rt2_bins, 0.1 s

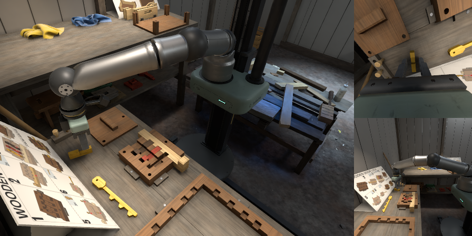R 719 -36 56, 0 1 -100, 32 95 1, 32. Base. Camera 911 508 622, -58 -49 -66, -68 73 6

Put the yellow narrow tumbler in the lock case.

0 128 128 121 128 128 128 181 128 128 128
